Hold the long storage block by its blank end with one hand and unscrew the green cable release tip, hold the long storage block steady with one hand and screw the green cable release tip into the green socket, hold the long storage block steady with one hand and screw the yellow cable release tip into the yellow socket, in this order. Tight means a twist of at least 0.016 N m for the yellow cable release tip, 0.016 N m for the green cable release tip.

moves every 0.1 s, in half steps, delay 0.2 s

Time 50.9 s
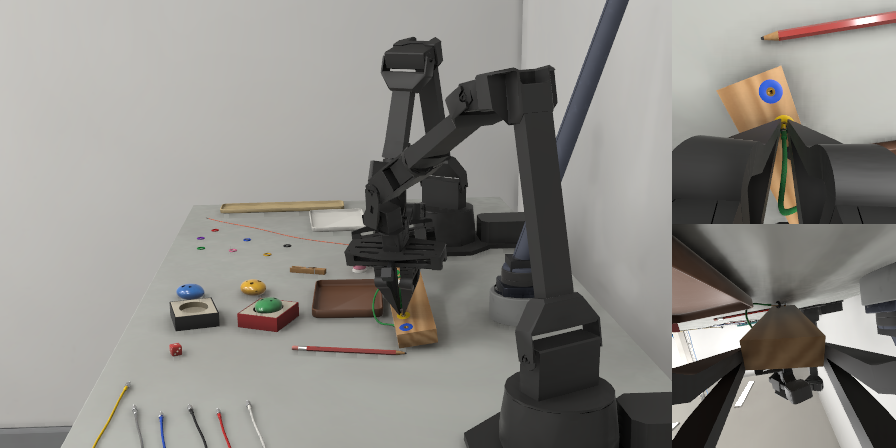C513 R531609637505521402599488502060 L525615592515597518402512518006

L500484506484368475500
L500484506484368475500
L498484507484368475500
L498484507484368475500
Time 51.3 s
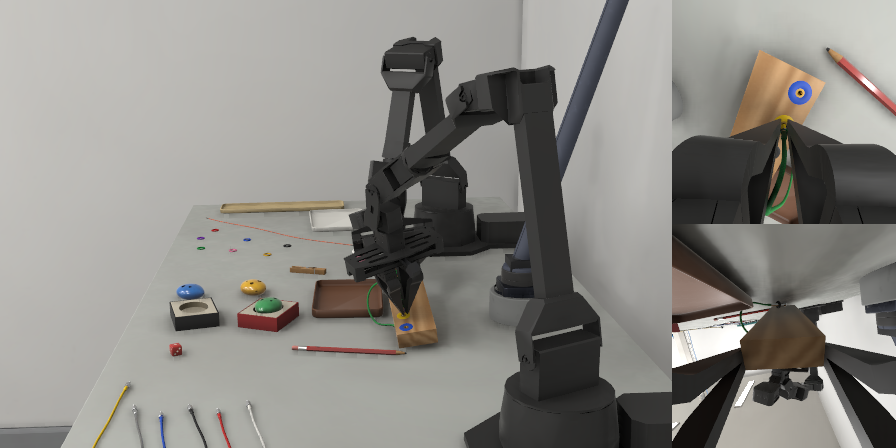C513 R531609637505521402599488502060 L525615592515597518419523446006

L498484507484368475500
L498484507484368475500
L500484506484368475500
L500484506484368475500
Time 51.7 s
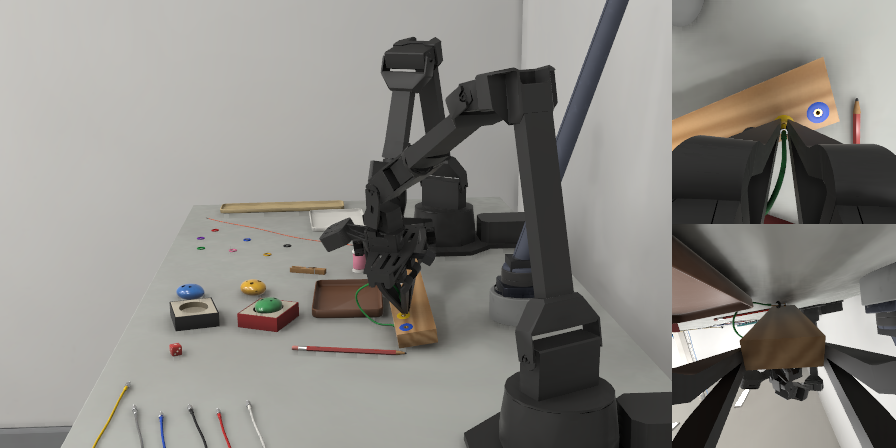C513 R531609637505521402599488502060 L526615592515597519480521404006

L500484506484368475500
L500484506484368475500
L500484506485374477500
L500484506491408484500
